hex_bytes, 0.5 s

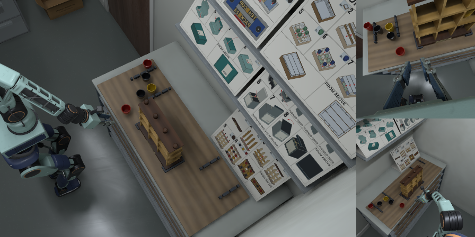R -233 1527 702, 48 82 31, 54 0 -84, 30. Base. Camera 1744, 6 90 43, 100 -7 0

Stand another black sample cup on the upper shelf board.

800800800800800800C89750BBC804
